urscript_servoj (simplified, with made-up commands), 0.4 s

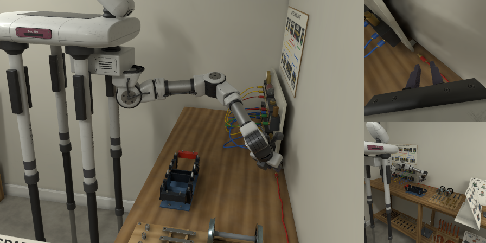R joints -18 99 109 88 117 96 -124, 853 -91 68, 41 57 -71, 81 -58 0, 25. Torso joints 689. Base. Camera 668 -1312 717, -14 92 -37, 99 16 4
servoj([-0.3228, 1.7272, 1.8994, 1.5272, 2.0480, 1.6826, -2.1707])
rq_move(197)
set_torso([0.689])
set_base([0.000, 0.000, 0.0000])

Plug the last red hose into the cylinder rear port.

servoj([-0.3556, 1.6932, 1.9367, 1.5014, 2.0880, 1.6276, -2.1585])
rq_move(174)
set_base([0.000, 0.000, -0.0002])
